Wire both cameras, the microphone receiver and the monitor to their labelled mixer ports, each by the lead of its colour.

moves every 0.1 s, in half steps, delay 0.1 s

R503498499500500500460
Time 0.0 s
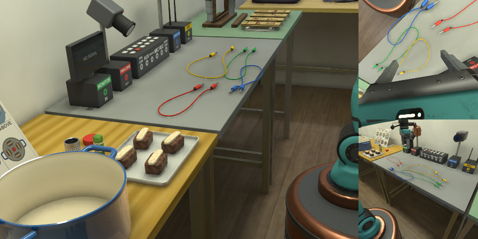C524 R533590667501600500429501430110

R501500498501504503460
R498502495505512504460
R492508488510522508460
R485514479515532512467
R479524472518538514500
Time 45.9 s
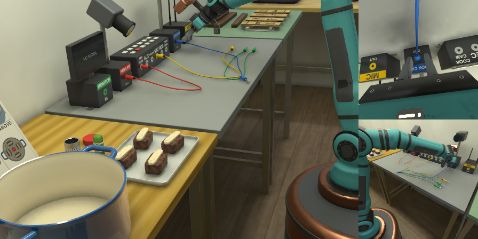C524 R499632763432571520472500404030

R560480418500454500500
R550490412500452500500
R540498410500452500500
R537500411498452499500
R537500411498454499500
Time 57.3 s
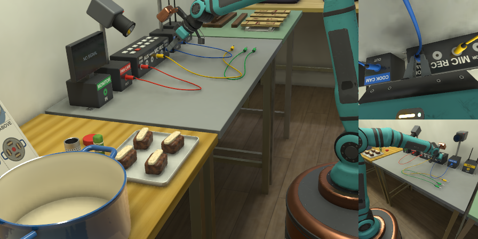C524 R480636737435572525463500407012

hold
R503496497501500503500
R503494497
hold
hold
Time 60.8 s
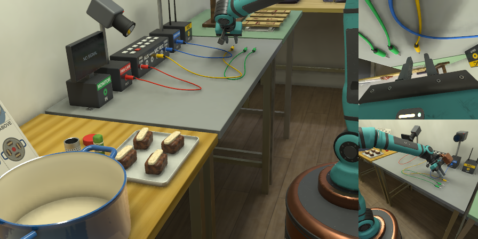C524 R551636754518570569403500526030

R502524512498502499500
R504536517
R506538517
R506530513
R505522509
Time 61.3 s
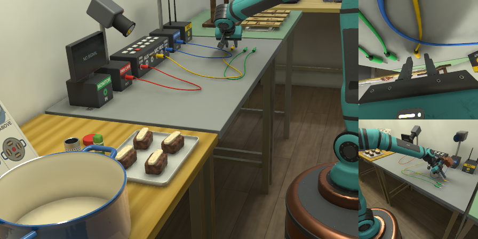C524 R551642757519571568404500527030

R502512505
hold
hold
R501498498500500500470
hold
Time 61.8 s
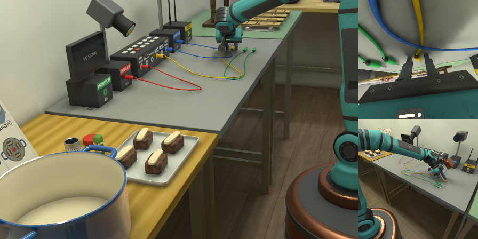C524 R552645758519571568404500527030

hold
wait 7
R501488498
R501476498502496501500
R497454503502486501500
R492442510502476501500
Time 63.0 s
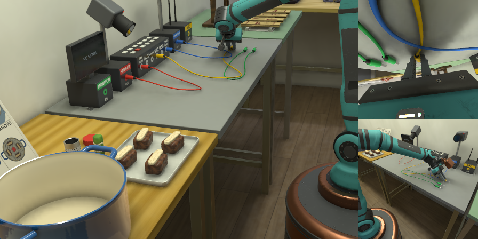C524 R551643758519571568404500526013

R483444521499466502500
R474458533499458502500
R467476545500454500500
R462488552502452501500
R459494555502452501500
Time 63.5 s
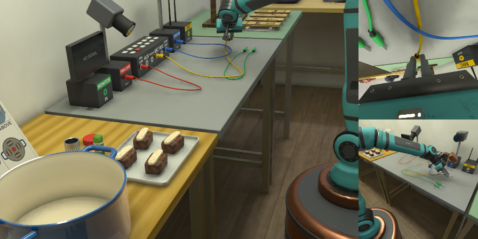C524 R547634763501571570400500501013

R456496556501452503500
R456496556501452503500
R456498556501452503500
R456498556502452501500
R459496555502454501500
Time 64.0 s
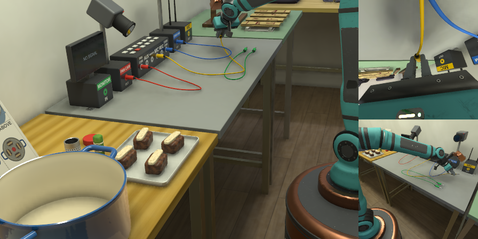C524 R538634776476571566406500466013

R456496556502454501500
R458496557502454501500
R456496556502452501500
R457498554500452500500
R458498552500452500500
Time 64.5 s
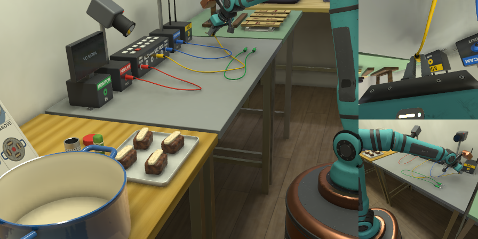C524 R528634788455571554423500436013

R459498548500452500500
R460502540501452503500
R461504532501452503500
R469508520501460503500
R476506512500468500500
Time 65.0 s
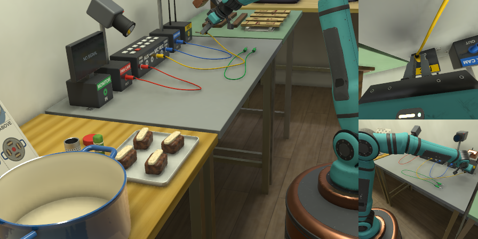C524 R519635798439571535451500413013

R488502504500482500500
hold
hold
hold
hold
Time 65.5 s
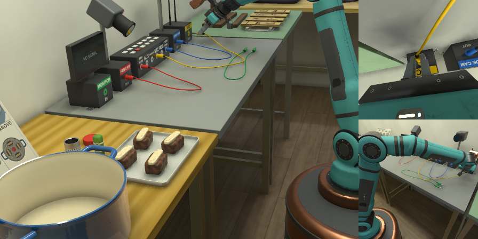C524 R516636800434571525464500407013

hold
hold
hold
R500496496
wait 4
R496500500501498498500
R488500502
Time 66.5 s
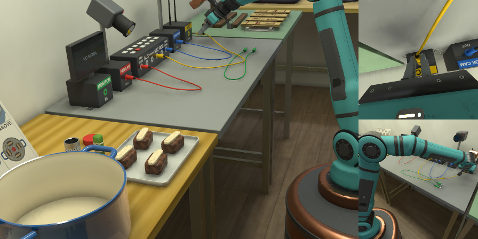C524 R516636800434571525464500407013

R483500504
R481498505
R480498507
R477498508
R475498509
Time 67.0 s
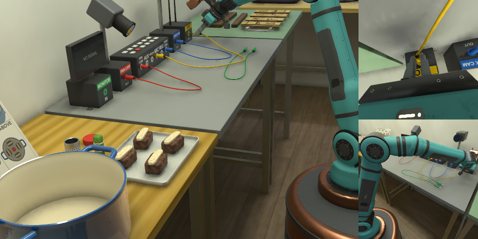C524 R512636802435572525465500406013

R471496508
R468496509500500500500
R466496510
R470496510
R476496508
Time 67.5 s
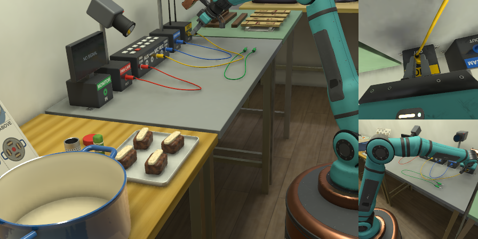C524 R507636804435572524465500406013

R483496504
hold
hold
R493498502
R498498499503500503517
hold
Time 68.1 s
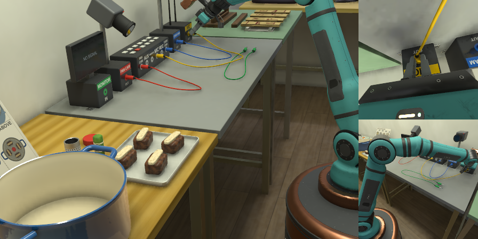C524 R506636804436573524465500406015

hold
hold
hold
hold
hold
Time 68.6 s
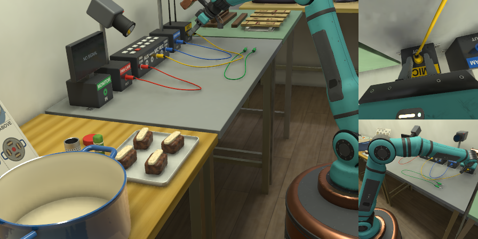C524 R505636804435572525465500406030

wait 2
R509490495
R521484489500502500500
R543472478500512500500
R561466466501524503500
R576464450501534503500
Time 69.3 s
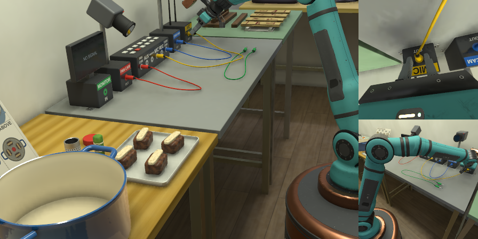C524 R508635803435572526463500407030

R582468440501540503500
R578480434501544503500
R568492430501544503500
R561500432504544501500
R558502430504544501500
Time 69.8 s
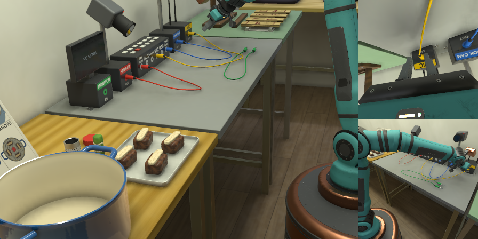C524 R525629791443570544438499422030

R558500430504544501500
R558500430501544503500
R560502431501546503500
R558504430502546501500
R558504430502546501500
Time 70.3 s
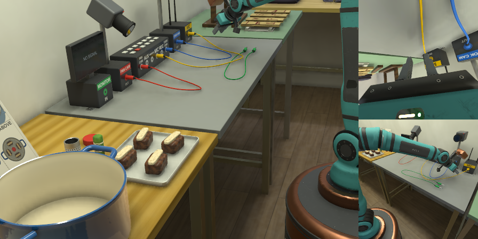C524 R537630776460568562416499446030

R559502433502546501500
R559500433502546501500
R561500434504546500500
R560500431504546500500
R559502433503546499500
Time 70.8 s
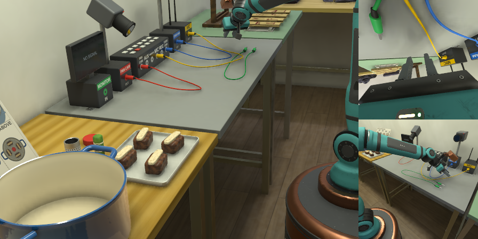C524 R550631762483566573403499478030

R556502434502546501500
R552504439503544499500
R543510450503546499500
R534516464503544499500
R519522480501538498500
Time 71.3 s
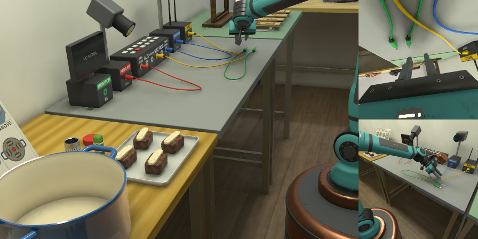C524 R562632748508564577401499511030

R511520489501530498500
R504512495
hold
R501500498500502500500
hold
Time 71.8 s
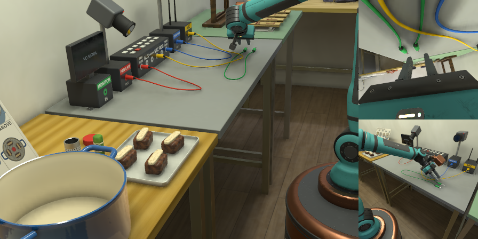C524 R564635746523563574405499530030

hold
R503510508498502499500
R507524516
R507536520
R508538518
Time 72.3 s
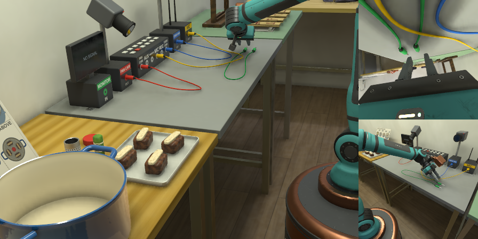C524 R564637747524563574405500531030

R506532513
R505524509
hold
R504502501
hold
